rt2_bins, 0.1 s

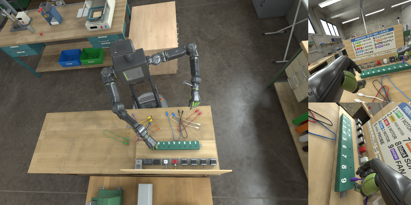R 693 -4 83, 19 -18 -97, 75 66 3, 25, tips 15 27 124, 23 66 125, 7 67 125, -9 40 66, -21 39 60. L 501 385 228, 43 -45 -78, -88 0 -48, 13, tips 16 -27 125, 16 -67 126, 7 -43 74, -10 -40 66, -22 -39 59. Base. Camera 1019 145 1492, -46 -3 -89, 23 96 -15

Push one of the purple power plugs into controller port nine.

0 129 127 128 138 139 126 188 128 128 128 128 128 128 128 128 128 128 128 128 128 128 128 128 128 128 128 128 128 221 128 128 128 128 128 128 128 128 128 128 128 128 128 128 128 128 128 128
